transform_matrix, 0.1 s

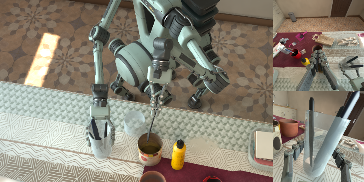R 656 435 92, 52 84 -18, 85 -53 0, 83. L 477 572 372, 51 55 -66, 80 -59 13, 2. Camera 977 1237 1781, -29 -46 -84, -83 56 -2
right matrix: 0.092 0.851 0.518 0.656 0.151 -0.526 0.837 0.435 0.984 0.001 -0.176 0.092; gripper: 0.083
left matrix: 0.315 0.798 0.513 0.477 0.590 -0.588 0.553 0.572 0.743 0.129 -0.656 0.372; gripper: 0.002

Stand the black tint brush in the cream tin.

right matrix: 0.092 0.850 0.519 0.656 0.150 -0.527 0.836 0.435 0.984 0.001 -0.177 0.092; gripper: 0.074
left matrix: 0.299 0.819 0.490 0.470 0.609 -0.559 0.563 0.577 0.735 0.130 -0.665 0.351; gripper: 0.000
